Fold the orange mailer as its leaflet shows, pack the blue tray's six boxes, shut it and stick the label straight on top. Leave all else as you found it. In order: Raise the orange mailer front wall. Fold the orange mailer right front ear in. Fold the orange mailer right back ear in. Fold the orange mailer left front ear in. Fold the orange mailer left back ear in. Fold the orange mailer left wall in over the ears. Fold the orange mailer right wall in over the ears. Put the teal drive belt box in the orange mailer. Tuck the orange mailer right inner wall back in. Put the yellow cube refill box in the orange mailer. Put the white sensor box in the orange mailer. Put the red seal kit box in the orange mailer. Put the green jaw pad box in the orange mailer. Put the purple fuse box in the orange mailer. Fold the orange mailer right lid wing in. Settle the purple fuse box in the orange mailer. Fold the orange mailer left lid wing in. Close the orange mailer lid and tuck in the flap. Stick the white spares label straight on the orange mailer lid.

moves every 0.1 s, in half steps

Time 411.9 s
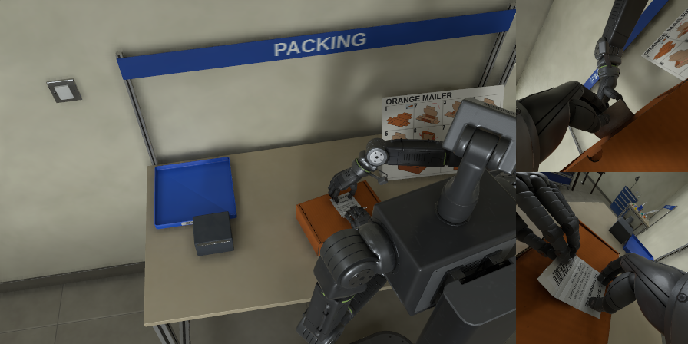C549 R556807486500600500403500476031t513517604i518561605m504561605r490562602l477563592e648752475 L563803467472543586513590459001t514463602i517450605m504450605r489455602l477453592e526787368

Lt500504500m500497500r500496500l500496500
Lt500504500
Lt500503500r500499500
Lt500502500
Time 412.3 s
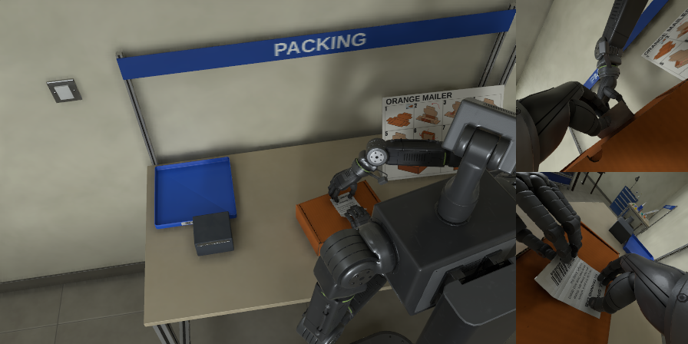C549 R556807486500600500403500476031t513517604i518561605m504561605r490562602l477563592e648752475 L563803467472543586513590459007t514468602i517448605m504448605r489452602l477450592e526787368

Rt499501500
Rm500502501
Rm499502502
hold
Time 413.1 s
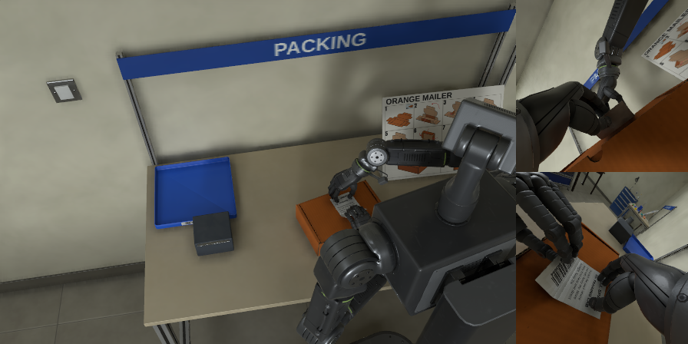C549 R556807486499600500403499476030t512518604i518561605m503560605r490562602l477563592e648752475 L563803467472543586513590459011t514469603i517446605m504446605r489448602l477447592e526787368

Rt500501500 Lt498512502i500496500m500496500r500492500
Rm500503501 L500494500t498513501i500496500m500496500r500495500l500494500
Lt498512501
Lt497510500
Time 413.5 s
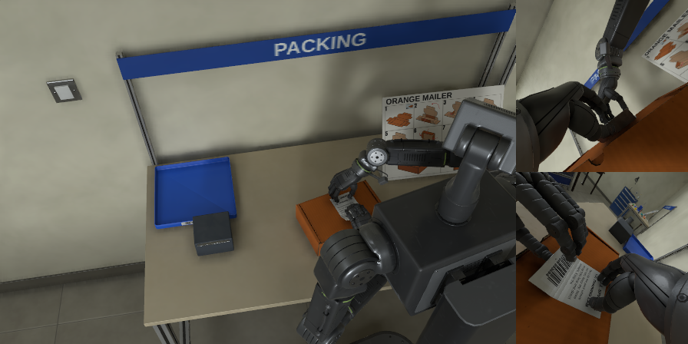C549 R556807486499600500403499476030t512518604i518561605m503561605r490562602l477563592e648752475 L563802467472543586513590459028t513483604i517442605m504442605r489441602l477439592e526787368

L497498499
Rm501503502
Rt501500500 Lt498501500
Lt500496500
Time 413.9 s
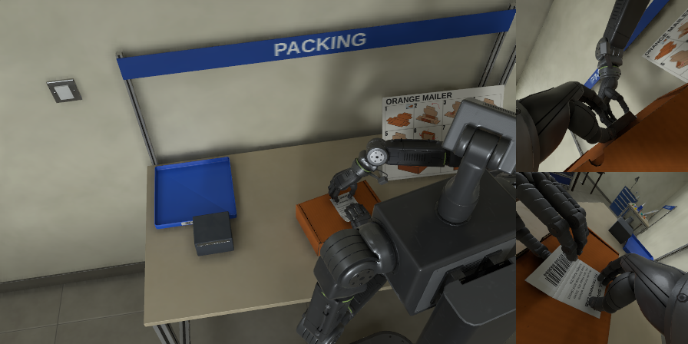C549 R556807486500600500403499476030t513518604i518561605m504561605r490562602l477563592e648752475 L563802467472543586513590459033t511487604i517442605m504442605r489441602l477439592e526787368

Rm500503502 Lt501494500
Lt501494500
hold
hold
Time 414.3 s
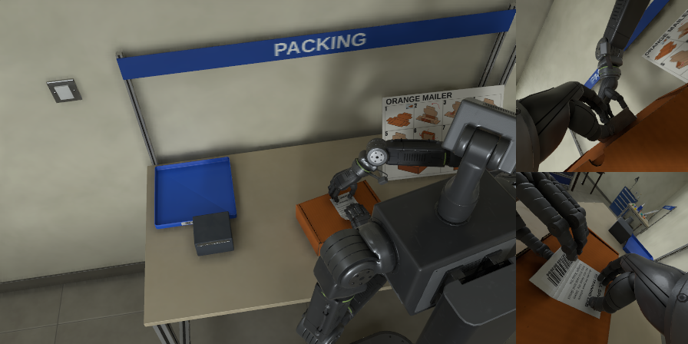C549 R556807486499600500403499476030t513518604i518561605m504560605r490562602l477563592e649752475 L563802467472543586513590459027t512481604i517442605m504442605r489441602l477439592e526787368

L503500494
Rm500504501 L505498488
L506498483
Rt500500501 L504498484
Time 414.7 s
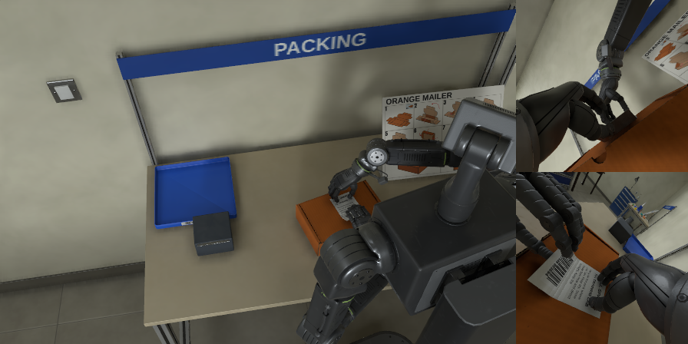C549 R556807486499600500403499476030t513518604i518561605m504561605r490562602l477563592e649752475 L564802465472543586513590459026t512480604i517442605m504441605r489441602l477439592e526787367

Rm499504502 L504498484
L504498484
L506498483
Rt500499500 L504500484
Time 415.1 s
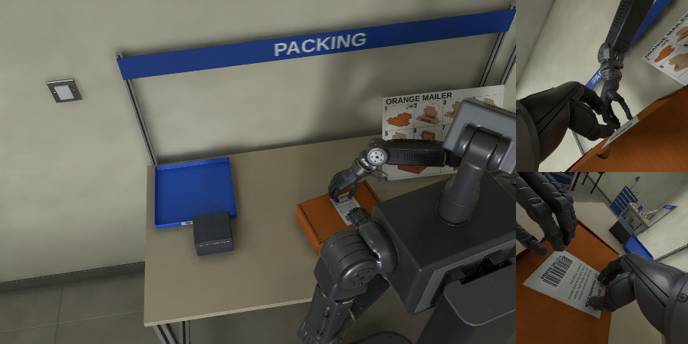C549 R556807486500600500403500476030t512519605i518561605m503561605r490562602l477563592e648752475 L565802463472543586513590459026t512480604i517442605m504441605r489441602l477439592e526787365

L503500489
Rt500498499 L501500495
hold
Rm500504501
hold
Rt500501500 L500496500t500498500i501502500m500502500r500502500l500502500
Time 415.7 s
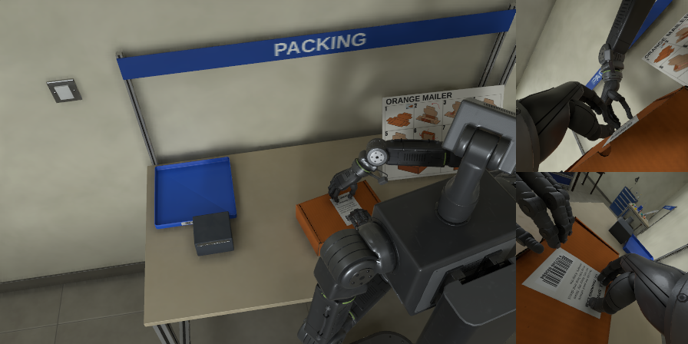C549 R556807486499600500403499476031t512517604i518561605m503561605r490562602l477563592e648752475 L565802462472543586513590459026t512480604i517442605m504441605r489441602l477439592e526787364

Rm500505502 L496484509492498498500t501493499i500504499m500502499
L492472521483496494500t500499500i500502500m500502500r500502500
L484476537476494491500t500496500i500502500r500503500l500503500
L480490549475494489500t501486496i500508498m500504499r500504500l500505500e516504516
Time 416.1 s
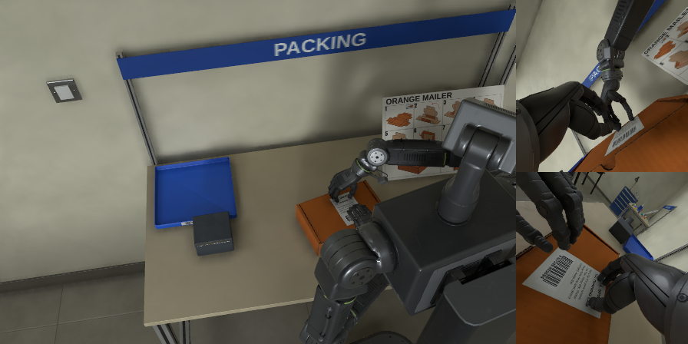C549 R556807486500600500403499476031t512518604i518561605m503561605r490562602l477563592e649752475 L564799465472551582516586452020t513477604i517444605m504444605r489444602l477441592e528787364

L478502557475494489500t500497500i500503500m500504500e517506529
L478510557473496490500t500496499i500503500m500502500r500504500l500505499
L480520553473496490500t501487495i500507498m500505499r500503500
L481530543474496492500t500501501i500502500m500503500
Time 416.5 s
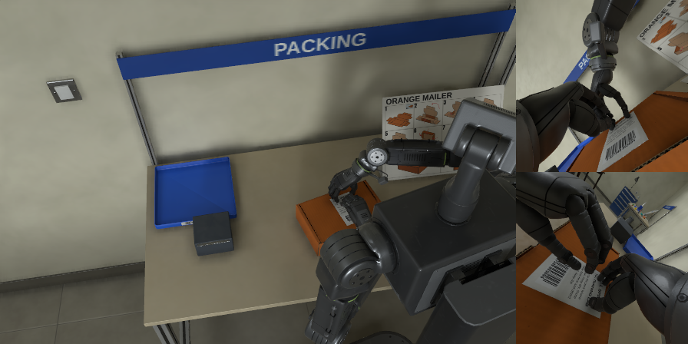C549 R556807486499600500403499476031t513518604i518561605m503561605r490562602l477563592e649752475 L560801475473565571523576440005t513467602i517451604m504448605r489448602l477448591e531788369

Rt500500501 L488530528483496494500t501493498i500504499m500503499
L495524512t499509504i500497502m500500501
L498518501t500496499i500502500m500502500
Rm500504502 L499514498t502484492i499509496m500506498
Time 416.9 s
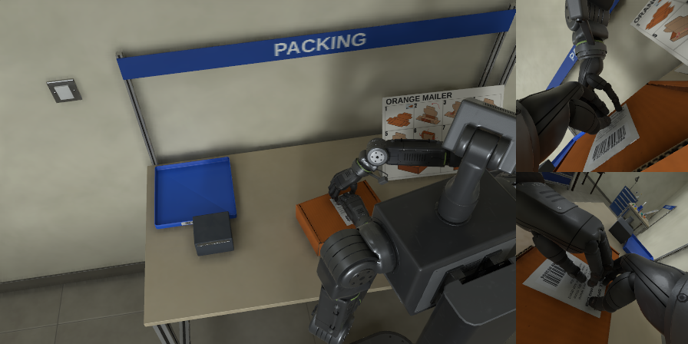C549 R556807486500600500403500476030t513518605i518561605m503562605r490562602l477563592e649752475 L559806479474571566526571434003t513467603i517452605m504450605r489449602l477448591e533788372

L499510498t500504501i500498500m500499500
hold
L501502490
Rt500499500 L506500483t500507502m500499501
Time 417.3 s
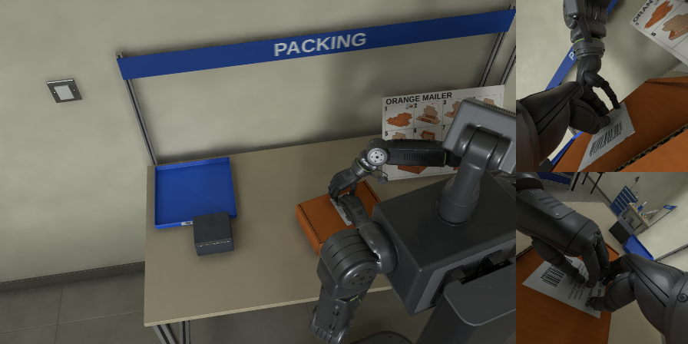C549 R556807486500600500403500476030t513518605i518561605m503561605r490562602l477563592e648752475 L559807478474571566526571434003t513465603i517450605m504450605r489449602l477448591e533788372

L507502477t500508502
Rt500499499 L507502477t499509502
L506502475t499510503
L508502474t499511503
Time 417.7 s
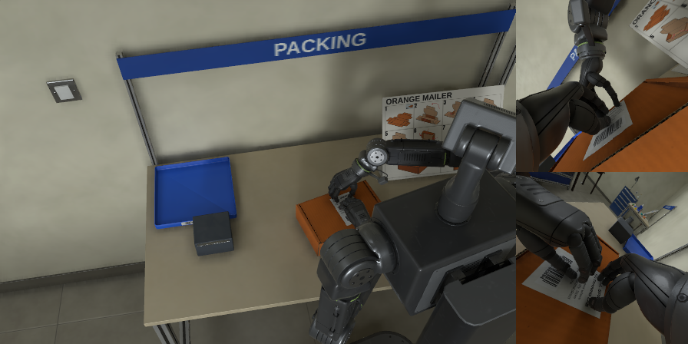C549 R556807486499600500403499476031t513517604i518561605m503561605r490562602l477563592e649752475 L561807475474570566526571434004t513467603i517450605m504450605r489449602l477448591e533788369

L508502474t499511503
L509504476t499512503
L509504476t499512503
Rt500501500 L509504476t499513503
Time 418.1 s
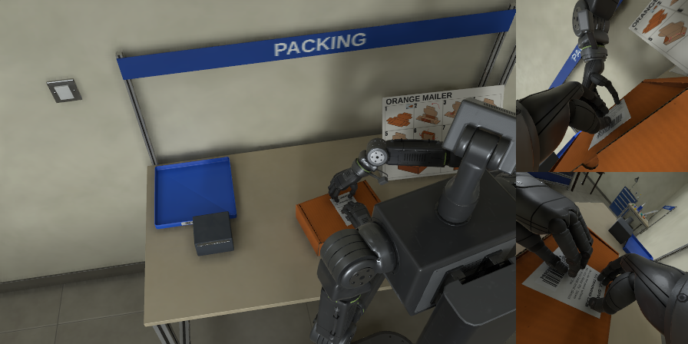C549 R556807486499600500403499476031t513517604i518561605m503561605r490562602l477563592e649752475 L562807471474570566526571435004t513467604i517450605m504450605r489449602l477448591e534788366

L508504474t499515503
L506506475
L505506481t499516503
hold
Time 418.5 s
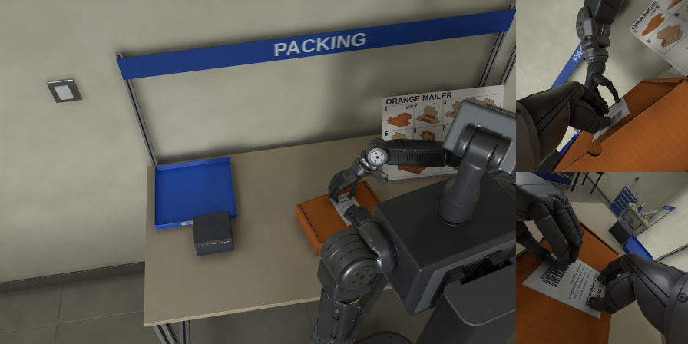C549 R556807486499600500403499476030t513518604i518561605m503561605r490562602l477563592e649752475 L564807467474570566526571435005t513467604i517450605m504450605r489449602l477448591e534787363

Lt499518503
Lt499519502
hold
Lt498520502
Rm500505502 Lt498520503
R501504497 Lt498521503
R501496495
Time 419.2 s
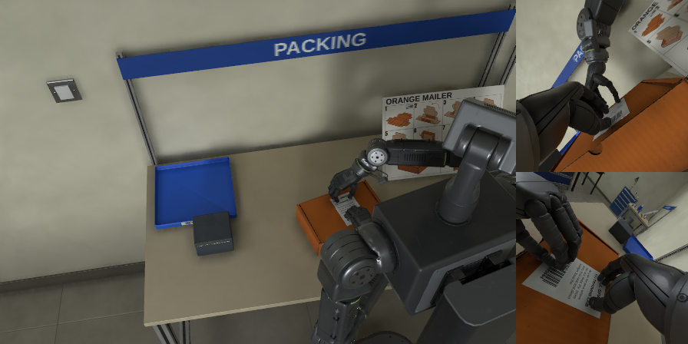C549 R556807486499600500403499476030t513518604i518561605m503561605r490562602l477563592e649752475 L564807467474570566526571435006t513469604i517450605m504450605r489449602l477448591e534787363

R506488490 L499508498t498521503
R511488475 Lt498522503
R514492464m500500499
R511502468m500497498 Lt499523503
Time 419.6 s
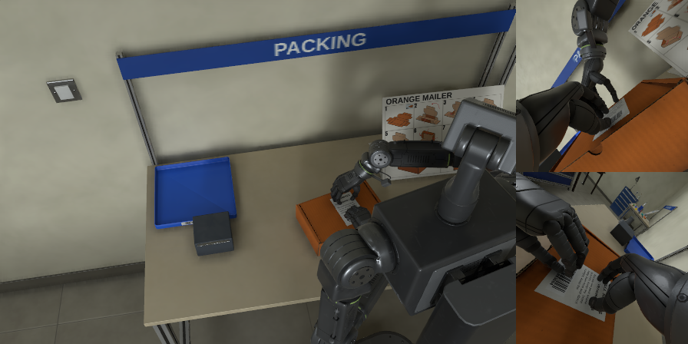C549 R558806482500600500403500476032t513518604i518561605m503565606r490562602l477563592e651752475 L564807467474570566526571435006t513469604i517450605m504450605r489449602l477448591e534787363

R508508482500500500500m500496498
R502510492 Lt499524502
R500510496 Lt499525502
R500508496
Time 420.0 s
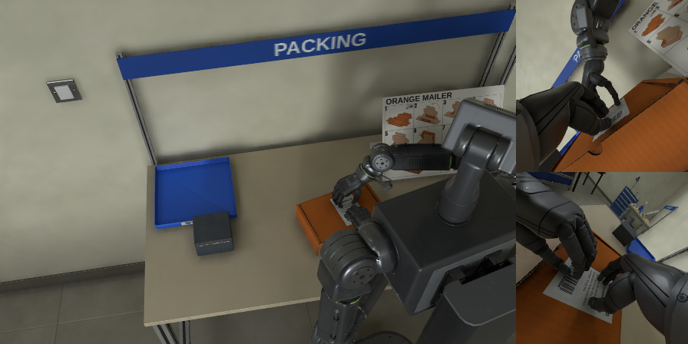C549 R558807480500600500403500476031t513518604i518561605m503561605r490562602l477563592e652753474 L564807467474570566526571435007t513469603i517450605m504450605r489449602l477448591e534787363

R499504498 Lt499526503
R497502506m500500501
R493502516
R491502524t500500501 Lt498526502
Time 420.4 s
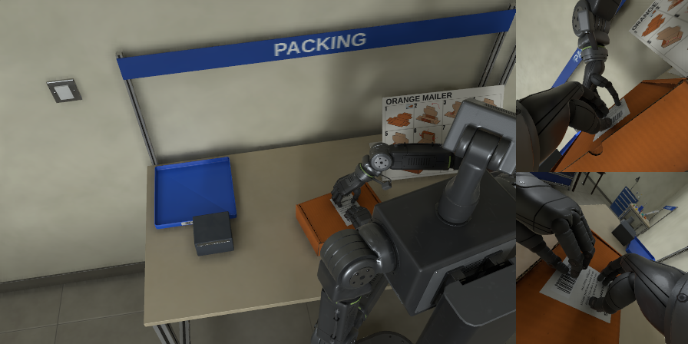C549 R558807482500600500403500476030t513518604i518561605m504560605r490562602l477563592e651753474 L564807467474570566526571435007t513469604i517450605m504450605r489449602l477448591e534787363

R490502527
R490502527
R491502524t498499500m500502501
R494502517 Lt499527502
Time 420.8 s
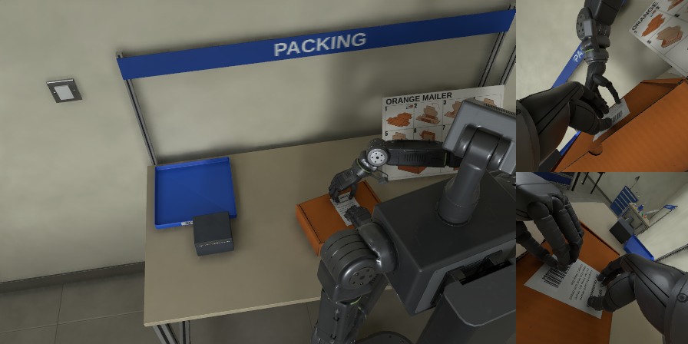C549 R556807486500600500403500476030t514518605i518561605m504560605r490562602l477563592e649753475 L564807467474570566526571435007t513469604i517450605m504450605r489449602l477448591e534787363

hold
Rt498499500m499502501
Rt498500500
Rm499503501
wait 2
R508468502500508504500t498499499i500501500m500504501l500501500 L496488498497502499500
